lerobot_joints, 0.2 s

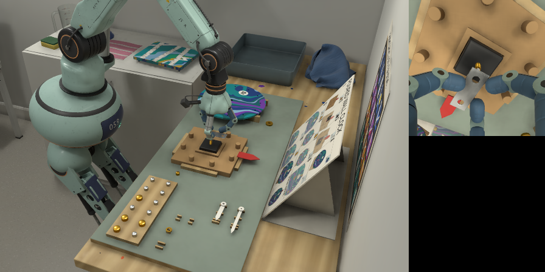R joints 11 26 100 2 45 -102, 481 -97 90, 1 -1 -100, 0 100 -1, 26, tips 0 -23 133, 16 10 132, -17 10 132. Torso joints 265. Base. Camera 816 -1112 836, -28 77 -58, 94 35 2
{"j1.pos": 11.1, "j2.pos": 26.0, "j3.pos": 100.3, "j4.pos": 2.0, "j5.pos": 44.6, "j6.pos": -102.2, "grip.pos": 18, "thumb_x.pos": 0.0, "thumb_y.pos": -23.1, "thumb_z.pos": 133.1, "index_x.pos": 16.3, "index_y.pos": 10.2, "index_z.pos": 131.9, "middle_x.pos": -17.0, "middle_y.pos": 10.3, "middle_z.pos": 131.8, "t1.pos": 264.9, "forward.pos": 0.0, "left.pos": 0.0, "turn_left.pos": 0.0}

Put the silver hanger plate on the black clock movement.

{"j1.pos": 10.8, "j2.pos": 26.1, "j3.pos": 100.7, "j4.pos": 2.0, "j5.pos": 44.1, "j6.pos": -103.4, "grip.pos": 16, "thumb_x.pos": 0.0, "thumb_y.pos": -21.0, "thumb_z.pos": 131.5, "index_x.pos": 16.2, "index_y.pos": 7.8, "index_z.pos": 131.2, "middle_x.pos": -16.9, "middle_y.pos": 8.0, "middle_z.pos": 131.1, "t1.pos": 264.9, "forward.pos": 0.0, "left.pos": -0.2, "turn_left.pos": 0.0}
